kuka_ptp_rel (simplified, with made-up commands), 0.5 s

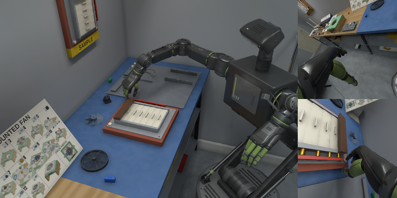R joints 97 83 -95 98 80 -57 4, 485 -468 862, -1 -16 -99, 98 20 -4, 15, tips 15 27 124, 15 70 127, 6 44 74, -10 41 66, -21 40 59. L joints 98 87 -57 140 92 -94 53, 320 300 1001, 0 0 -100, -100 0 0, 96, tips 15 12 123, 21 -106 124, 4 -106 125, -13 -107 122, -28 -104 102. Torso joints 291. Base. Camera 976 776 1744, -36 -74 -56, -89 46 -3

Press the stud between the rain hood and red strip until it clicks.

R: PTP_REL {A1 1.32, A2 -0.01, A3 1.52, A4 -0.13, A5 0.90, A6 -2.70, A7 -0.69}
R: GRIP(16.1)
R: SET_index({index_x -0.2, index_y -4.9, index_z -2.0})
L: PTP_REL {A1 0.00, A2 0.11, A3 0.02, A4 0.06, A5 0.04, A6 0.06, A7 -0.03}
